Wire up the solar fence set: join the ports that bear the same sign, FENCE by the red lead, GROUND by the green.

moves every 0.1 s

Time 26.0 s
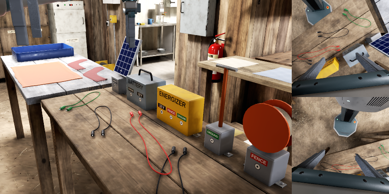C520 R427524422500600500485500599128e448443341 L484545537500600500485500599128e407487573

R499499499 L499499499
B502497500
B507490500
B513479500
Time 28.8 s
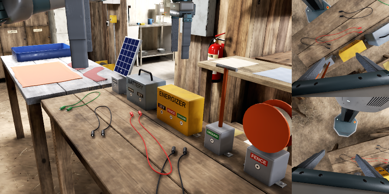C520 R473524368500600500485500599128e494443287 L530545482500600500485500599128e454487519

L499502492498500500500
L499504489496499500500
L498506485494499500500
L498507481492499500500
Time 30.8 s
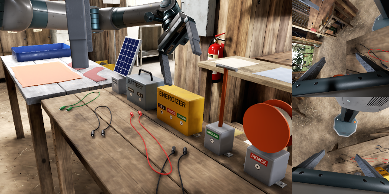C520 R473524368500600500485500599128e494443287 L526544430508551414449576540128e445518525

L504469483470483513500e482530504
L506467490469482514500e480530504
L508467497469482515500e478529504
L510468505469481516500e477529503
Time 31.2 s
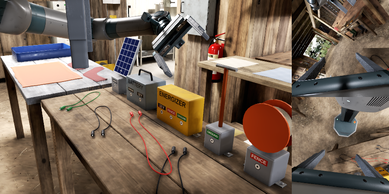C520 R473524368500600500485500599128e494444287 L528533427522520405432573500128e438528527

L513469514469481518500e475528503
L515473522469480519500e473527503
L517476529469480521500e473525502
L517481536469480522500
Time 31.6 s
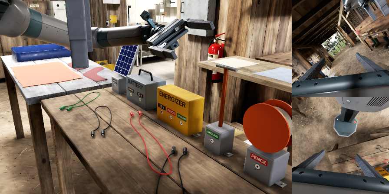C520 R473524368500600500485500599128e494444287 L534524435543493410422547459128e428536528

L517487542470480523500
L516494547470480524500
L515501551471481525500
L513509554471481525500
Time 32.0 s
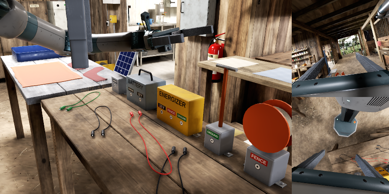C520 R473524368500600500485500599128e494443287 L540523452567480428427505431128e416542530

L511516555471481526500
L507523556472481527500
L503529555473482527500
L498535554474482527500
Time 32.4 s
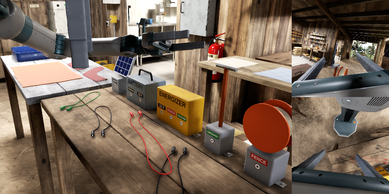C520 R473524368500600500485500599128e494443287 L542530470584484449446464424128e405545531

L494540551475482528500
L489544547475483528500
L483548542476484528500e471499502
L478551537477485528500e472498502
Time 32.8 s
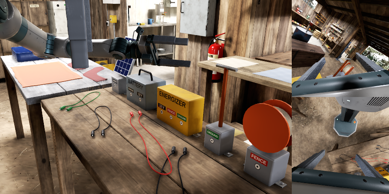C520 R473524368500600500485500599128e494444287 L539547489596505472484426435128e394545532

L473552531478485529500e474496502
L469552526479486529500e476493502
L464552521480487528500e477491502
L460551516482488528500e478489503
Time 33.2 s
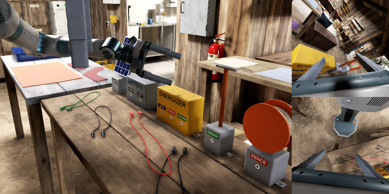C520 R473524368500600500485500599128e494444287 L528566498593532483522413457128e384543533

L456549510483488528500e480489503
L454546505484489528500e482488503
L451543501484489527500e484486503
L450539498485490526500e487487502
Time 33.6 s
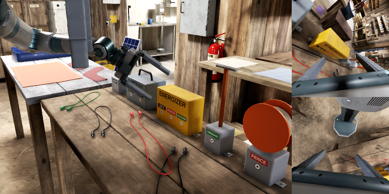C520 R473524368500600500485500599128e494444287 L512582500581557485554419479128e377539533

L448535494487491526500e487487503
L447531491488493526500e489486503
L446528489489494525500e491485503
L447524487490494524500e492485503
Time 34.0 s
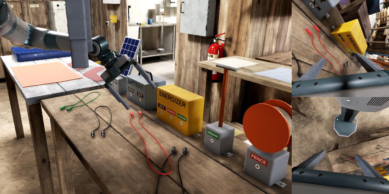C520 R473524368500600500485500599128e494444287 L496592498564575483575434494128e372534534

L448520486491495523500e494486503
L449515485491495522500
L451512485492496521500
L453509485493497520500
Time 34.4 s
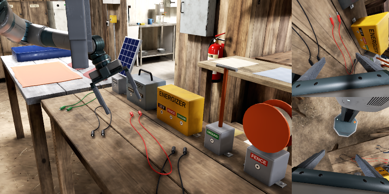C520 R473524368500600500485500599128e494444287 L477599493541588476591459507128e368530535

L455507485494498519500
L458505486495498517500e499487503
L461502486495498516500e500488503
L464500487496498515500e501489503
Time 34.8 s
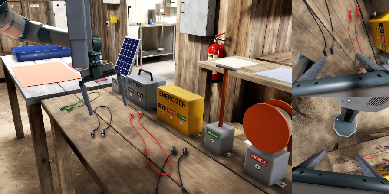C520 R473524368500600500485500599128e494444287 L463601488524593471597479512128e367527535

L467499489496499513500e500488503
L471499490497499512500e501490503
L474499491497500510500e502491502
L478498492498500509500
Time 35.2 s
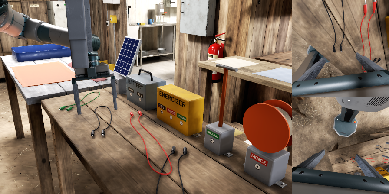C520 R473524368500600500485500599128e494444287 L453601485511594468599493513128e366524536

L482497493498500507500
L486497495499500506500
L490498496499500504500
hold
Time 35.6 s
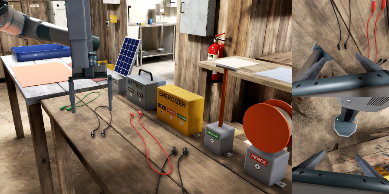C520 R473524368500600500485500599128e494444287 L449601484505594466599499514128e367523536

L496499498
hold
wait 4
L499498498
hold
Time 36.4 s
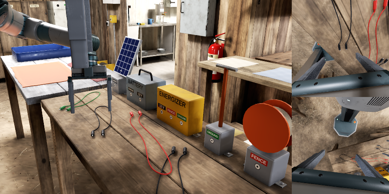C520 R473524368500600500485500599128e494444287 L448601484505594466599500514128e366524536

hold
hold
L499508499500500500460
L498518499500500500460e508493503
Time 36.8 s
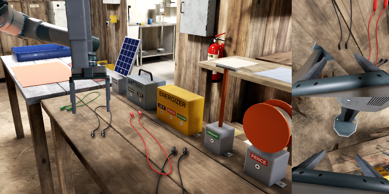C520 R473524368500600500485500599128e494444287 L448602483505594466599500514102e366523536

L498526499500500500460e512488505
L498528498500500500460e515486506
L499529498500500500460e518487506
L499528499500500500480e520487506
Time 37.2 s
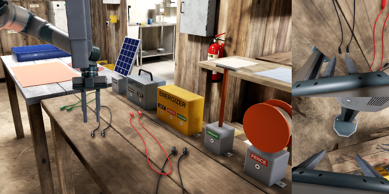C520 R473524368500600500485500599128e494444287 L448611483504594466599500513037e371519537

L499527500
L498526500
L499522499
L498518498
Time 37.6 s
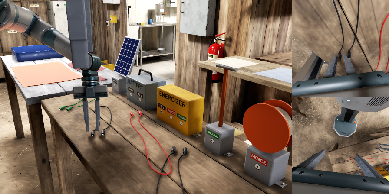C520 R473524368500600500485500599128e494444287 L448621483504594466599501513028e375521538

L499512499
hold
L499502499
L499500499
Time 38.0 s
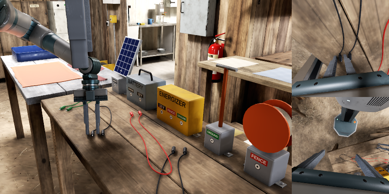C520 R473524368500600500485500599128e494444287 L448624483504594466599501513028e373526537

hold
hold
L499499499501500499472
hold
L499499499500500500500
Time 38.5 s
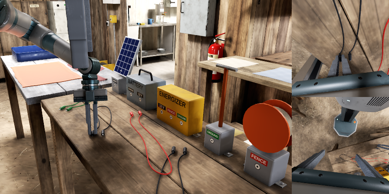C520 R473524368500600500485500599128e494444287 L448624483505594466599500513012e373526537

hold
hold
hold
L499493501500497500500
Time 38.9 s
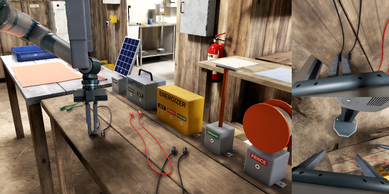C520 R473524368500600500485500599128e494444287 L448624483504594466599500513011e373526537

L500486503501495500500e507471507
L500482503501494500500e521449511
L501481502500494500500e538428511
L502480505499491500500e552411508
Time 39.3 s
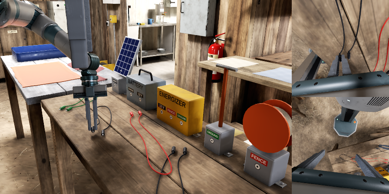C520 R473524368500600500485500599128e494444287 L448620484506594467598500519011e380511540

L505476516499483500500e550408500
L507473527500475500500
L509475539500468500500
L510480548501465500500
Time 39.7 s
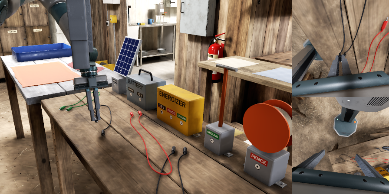C520 R473524368500600500485500599128e494444287 L451612492515594469590500544011e393482539

R498499499 L511488554501463500500
L513494557501462500500e500481495
L513498558500462500500e504486496
L513499558500462500500e511487496
